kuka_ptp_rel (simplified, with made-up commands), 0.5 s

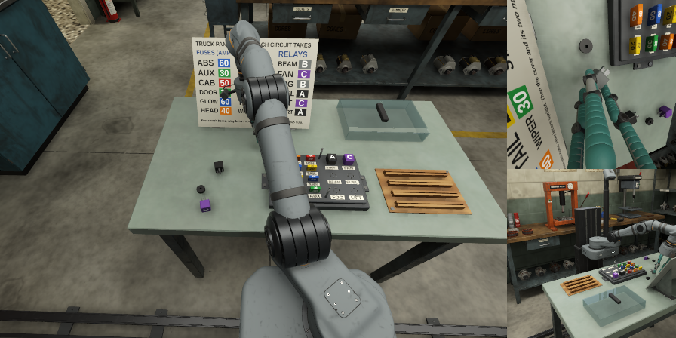R joints -36 21 58 38 -51 124 22, 599 162 52, -23 -19 -95, -74 -60 30, 32. Torso joints 621. Base. Head 2 54. Camera 13 171 646, 59 2 -81, 3 -100 0

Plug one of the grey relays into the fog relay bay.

PTP_REL {A1 -2.43, A2 8.06, A3 -8.51, A4 9.02, A5 6.37, A6 -3.91, A7 -6.57}
GRIP(23.2)
